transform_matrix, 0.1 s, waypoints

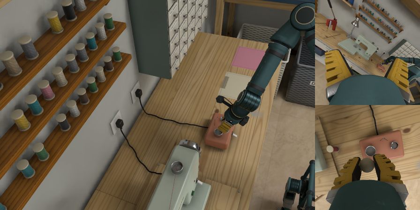R 27 -593 159, -3 -39 -92, -100 9 -1, 27. L 432 68 506, 21 -98 -7, -88 -22 41, 87. Camera 839 -479 1172, -60 -31 -74, -39 92 -7
right matrix: -0.083 -0.996 -0.029 0.027 -0.917 0.088 -0.389 -0.593 0.390 -0.006 -0.921 0.159; gripper: 0.027
left matrix: 0.418 -0.884 0.208 0.432 0.025 -0.218 -0.976 0.068 0.908 0.413 -0.069 0.506; gripper: 0.087

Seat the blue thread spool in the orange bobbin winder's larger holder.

right matrix: -0.084 -0.996 -0.030 0.025 -0.919 0.089 -0.384 -0.583 0.385 -0.005 -0.923 0.155; gripper: 0.021
left matrix: 0.418 -0.884 0.208 0.432 0.024 -0.218 -0.976 0.068 0.908 0.413 -0.070 0.506
